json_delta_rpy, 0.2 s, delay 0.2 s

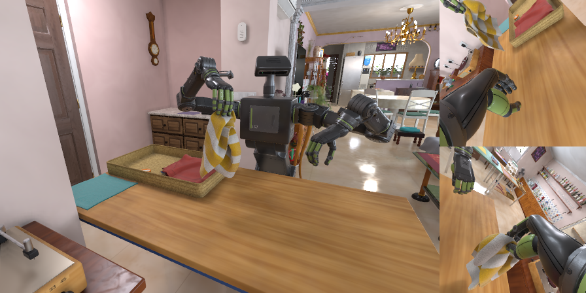R 550 -16 1172, 24 14 -96, 50 83 25, 2, tips 15 36 124, 28 52 126, 4 54 125, -13 47 121, -27 49 109. L 443 310 1003, 8 3 -100, -34 94 0, 28, tips 15 -25 124, 21 -69 125, 4 -68 126, -13 -69 122, -27 -71 109. Base. Camera 1247 322 1295, -85 -44 -31, -46 89 -1

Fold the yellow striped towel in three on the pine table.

{"right": {"grip": 0.00}, "base": {"forward": -1.8, "left": 45.2, "turn_left": -0.1}}
